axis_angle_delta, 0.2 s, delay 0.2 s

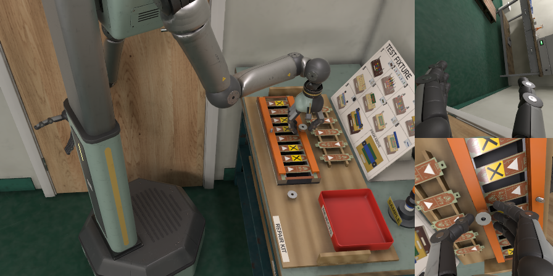R 503 -329 852, -1 -1 -100, -76 65 0, 36, tips 0 -27 145, 23 25 146, 0 26 147, -23 25 146. L -218 254 655, -87 -17 -47, -50 39 77, 126, tips 0 76 145, 23 -74 147, 0 -74 147, -23 -74 147. Base. Camera -353 -1021 1845, 39 58 -71, 85 -53 3

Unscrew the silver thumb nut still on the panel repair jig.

right position: 0.1 0.0 0.0; rotation: -0.01 -0.02 -1.00 11.5; thumb: 0.0 -0.1 0.0; index: 0.0 0.0 0.0; middle: 0.0 0.0 0.0; ring: 0.0 0.0 0.0
left position: 0.0 0.0 0.0
base: 0.0 0.0 0.0
